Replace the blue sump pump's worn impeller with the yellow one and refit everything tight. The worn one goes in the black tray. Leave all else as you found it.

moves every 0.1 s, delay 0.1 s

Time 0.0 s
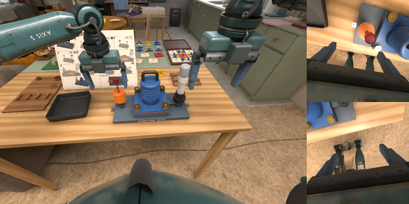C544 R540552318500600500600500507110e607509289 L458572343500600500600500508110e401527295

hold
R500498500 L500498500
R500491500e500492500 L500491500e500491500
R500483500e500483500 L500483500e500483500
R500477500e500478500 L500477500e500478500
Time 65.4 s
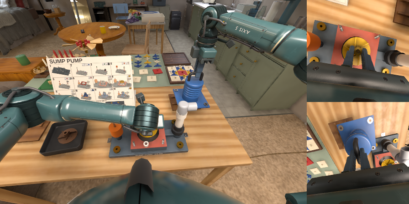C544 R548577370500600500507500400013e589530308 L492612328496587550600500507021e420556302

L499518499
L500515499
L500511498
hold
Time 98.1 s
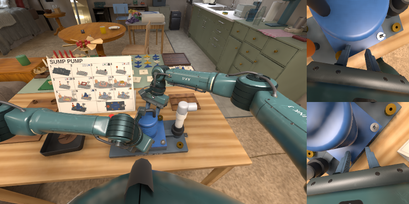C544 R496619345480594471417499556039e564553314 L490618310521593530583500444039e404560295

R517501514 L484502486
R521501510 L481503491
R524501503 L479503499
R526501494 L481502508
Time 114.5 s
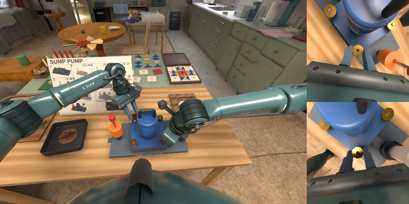C544 R510613313472594520558500581028e598547303 L476613341525594477432500427027e413562298

R500503500 L500500499
R500506500 L500503500
R500508500 L500507500
R500509500 L500510500
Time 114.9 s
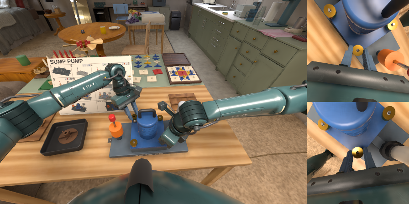C544 R510616313472594520558500581028e598548303 L476614341525594477432500427027e413563298

R500507500 L500508500
hold
R500501500
hold
R500500500
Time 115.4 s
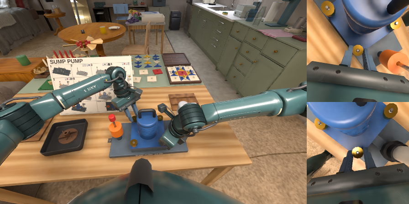C544 R510618313472594520558500581028e598549303 L476616341525594477432500427027e413564298

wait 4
R500500500500500500512 L499501500500500500513
hold
L500500500
hold
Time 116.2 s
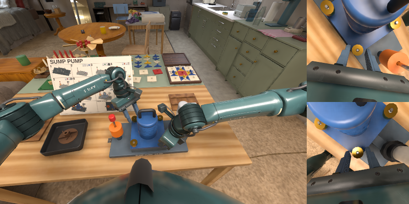C544 R510618313472594520558500581040e598549303 L476617341525594477432500427040e413564298

R497500500 L503500500
R491500499 L509502499
R492500497 L508503502
R503500493 L498502508
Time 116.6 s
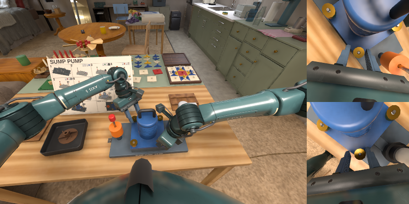C544 R508618313473594520558500581041e596550304 L479617341525594477432500427040e414564298

R510500488500500501500 L490501513
R512501483499501501500 L489500518
R507501481499501500500 L496499520501500500500
R497501478499501500500 L506499519
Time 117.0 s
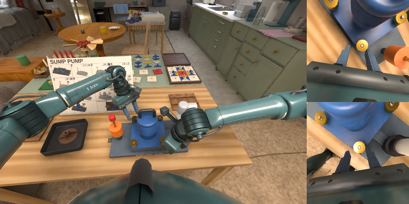C544 R512618309473594521560499580041e599550302 L475618346524594476432499427040e416563299

R487501482 L514499514
R481500491500501501500 L519500506
R480500500 L519500499
R480500508500501501500 L520500490
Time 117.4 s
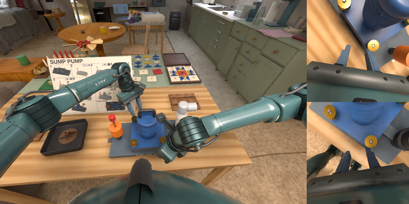C544 R507618303473594521562500579040e595553304 L480617351524594477432500427039e423561302

R484500515 L517501484
R488500518501501500500 L511501480
R495500520501502500500 L503501480
R505500523 L493501479
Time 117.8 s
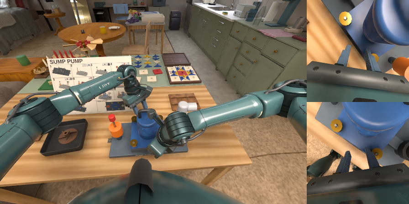C544 R500618307472594521562501578039e588553308 L487617346525594478431502427039e424563302

R515500520501502499500 L483501485
R522500511500503498500 L479501495
R524502499500503498500 L477502504
R522503488499503498500 L477502513
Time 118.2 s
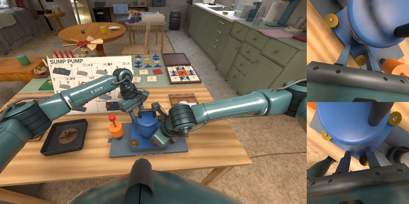C544 R504617315473593523564500577041e592552307 L482617340525594476432500427040e417565299

R516503483 L483501519
R512502481498501500500 L489500520501501500500
R505501480499501500500 L496499519
R495501479499501500500 L506498519
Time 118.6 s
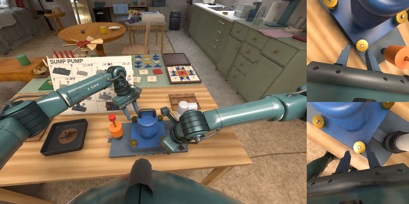C544 R511618309475594524567499574041e598552303 L475618346524594475431499427040e416563299

R486501483499501501500 L514499514
R481500492499501501500 L519500506
R480500502 L520501499
R480500510500501501500 L520501491
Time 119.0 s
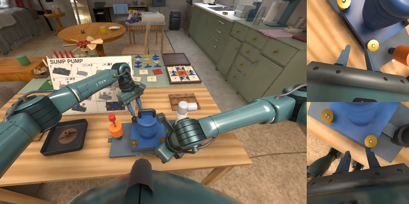C544 R506618303475594523568500573040e593555305 L480618351524594477431499428039e424561302

R485500516 L516501484
R490500519501502500500 L510501480
R497500520 L503501480
R507500523501502499500 L493501479
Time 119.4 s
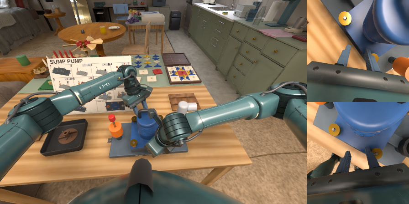C544 R499618308474594523570501572039e586555308 L487618346525594478431501428039e424563302

R517500519501503499500 L483501485499500501500
R523501509 L479501495
R524502499500502498500 L477502502
R522503493499502498500 L476502507
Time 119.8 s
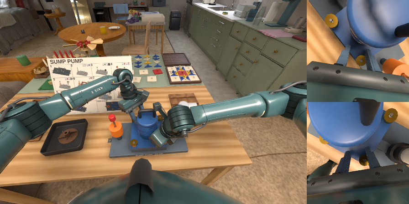C544 R505618315474593526571500570041e591554307 L482618340525594476431500428040e417565299

R514502494499502499500 L484501507
L493500502
hold
hold
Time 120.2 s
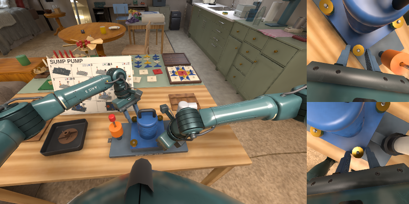C544 R510618313476594525572500569040e596553304 L476618342525594476431500428040e414564298

hold
R501499495 L499500505
R502499488 L498500511
R503500484 L498500516
R501501482 L499500519
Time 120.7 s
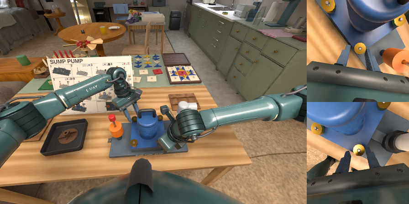C544 R510618310477594525573500569041e597554303 L476618344524594476431499428040e416563299

R492501481 L507500519
R483501485 L516500513
R480500496 L520500503
R480500506 L520501495
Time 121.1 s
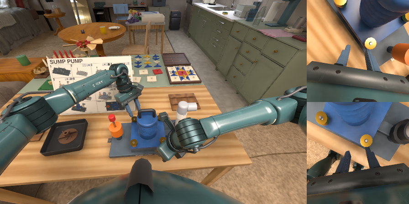C544 R507619304477594525573500569040e591556306 L478618351524594476431500428040e424562302

R481500514 L521501487
R486500519 L517501480
R494500522 L507501477
R502500523 L497501477
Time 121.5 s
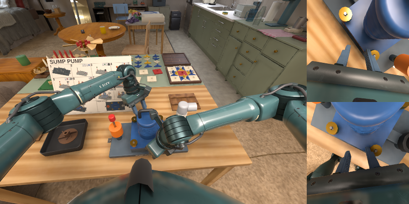C544 R500619307476594524572501569040e586556308 L485618348525594478431501428038e424563302

R514500522 L484501482
R522500515 L478501491
R521501502 L480502499500500502500
R517502492 L482502507
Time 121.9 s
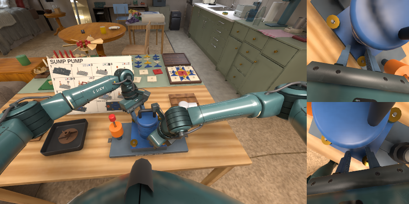C544 R504618316475593526572500569041e592554306 L482618340525594476431500428040e416564299

R514502485 L484501514
R515502484 L484500515
R514501494 L486499506
R511500506 L489499493
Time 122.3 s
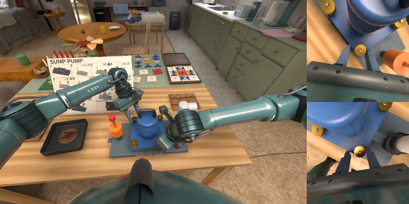C544 R510619311476594526572500569040e596554303 L476619343524594476431499428040e415564299

R501500514 L499500486
R493500513e492496506 L507501488
R493499505e492497506 L507501495
R496499497 L504501502
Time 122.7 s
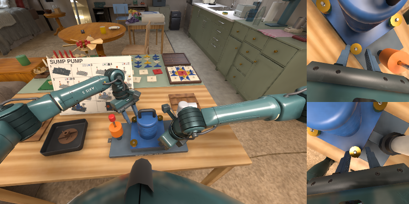C544 R511619314476594524572501569041e597553303 L475618340525594478431501428040e411564297

R499500495 L502501505
hold
hold
hold
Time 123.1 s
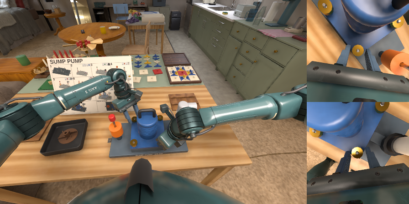C544 R510619314476594525573500569040e596553304 L476619341524594477431500428040e413564298

R499501499500500500480 L500500500500499500480
R499501499500501500500 L500500500500500500500
R499500499500507500500 L500500500500507500500
R500500500500514500500 L500500499500515500500
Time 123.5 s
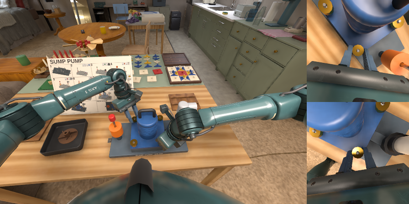C544 R510619313477594526574500567029e596553304 L476618341524594477430500429028e413564298

R500500499500518500500 L500500499500518500500
R500500499500519500500 L500500500500518500500
R500500499499519500491 L500500500500519500500
R500500499499519500500 L500500499500519500500
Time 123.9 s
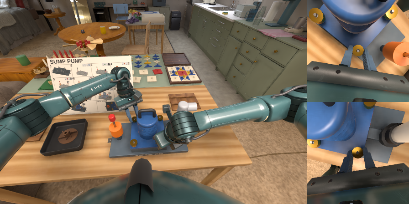C544 R510619313484594531589500546027e592556305 L476618341518594471414500449027e418563300

R500500499500519500500 L500500499500519500500
R500500499500518500500 L499500499500519500500
R500500499500513500500 L499500500500513500500
hold
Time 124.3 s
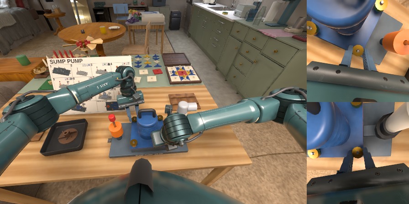C544 R510619313492594534597499524027e588559307 L476618341510594467404500471027e422561302

hold
R500500499499503501523 L500500500500503500523
hold
L500500499
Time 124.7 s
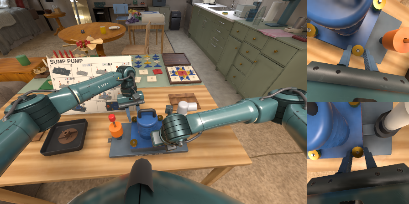C544 R510619313493594533598500522036e587559307 L476618341509594467404500474037e423561302

hold
hold
hold
R500499501 L500499500
R500494500 L500494500
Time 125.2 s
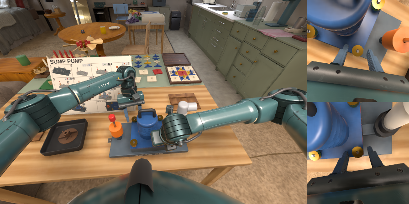C544 R510619313493594533598500520050e587559307 L476618341509594467403500475050e423561302

R500488500 L500488501
R501481499 L499481501
R501475498 L499475502
R501471495 L498470504
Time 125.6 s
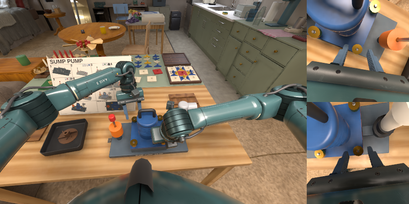C544 R510612313493594533598500520050e587557307 L476612341509594467403500475050e423559303

R502469493 L498469506
R503471492 L497471508
R503475493 L497475508
R503482494 L498481506e501484502
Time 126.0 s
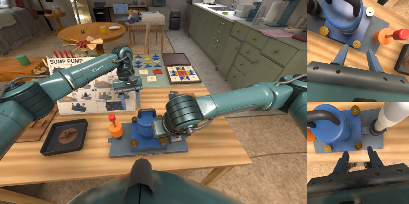C544 R511600310493594533598500520050e588550309 L475599344509594467403500475050e423552304

R502488495 L499488504e501486502
R501494497 L499494503
hold
hold
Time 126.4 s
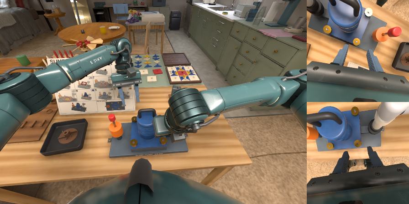C544 R512595308493594534598500520050e588547309 L474595346509594467403500475050e423547305

hold
hold
hold
R500500500500499500500
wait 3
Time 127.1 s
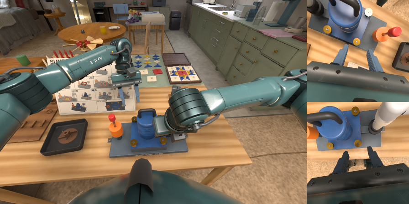C544 R511595308493594533598500521050e588547309 L474595346509594467403500475050e423547305

hold
hold
hold
hold
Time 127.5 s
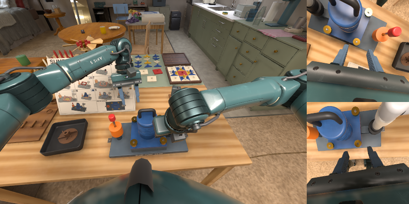C544 R511595308493594533598500521050e588547309 L474595346509594467403500475050e423547305

hold
hold
hold
hold
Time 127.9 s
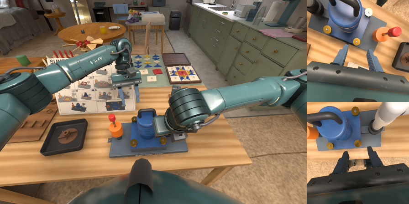C544 R511595308493594533598500521050e588547309 L474595346509594467403500475050e423547305

done
